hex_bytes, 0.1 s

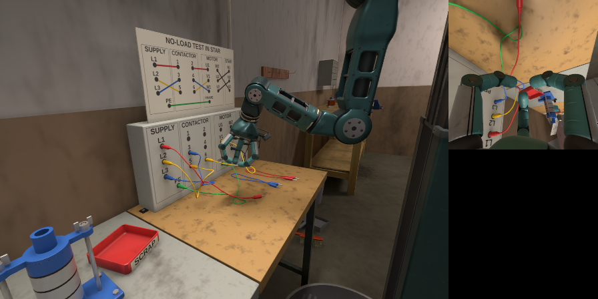R 24 234 640, -33 92 -21, -4 -24 -97, 25, tips 0 -21 137, 18 10 137, -18 10 136. Base. Camera 381, -1 27 96, 100 4 0

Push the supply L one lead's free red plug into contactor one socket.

84D7D584382B92F6F0D43800800800800800800800800800800800800
